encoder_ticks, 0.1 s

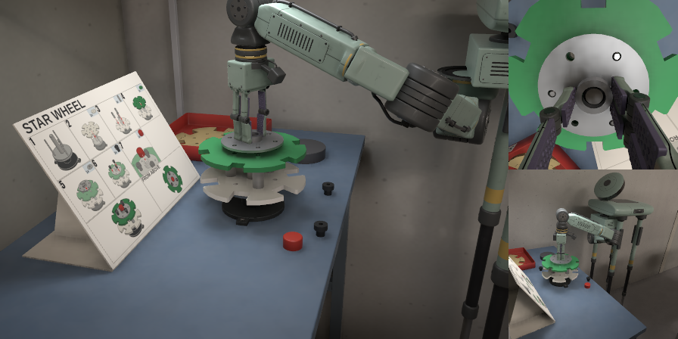R joints -78 108 69 91 -110 -110 10, 654 238 1039, 0 0 -100, 50 86 0, 40. Torso joints 609. Base. Camera 356 1204 1380, 27 -88 -39, -96 -29 -1
1162,3280,2831,3088,799,799,2160,40,609,0,0,2048

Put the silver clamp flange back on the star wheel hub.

1161,3276,2833,3093,802,802,2158,33,609,0,0,2048
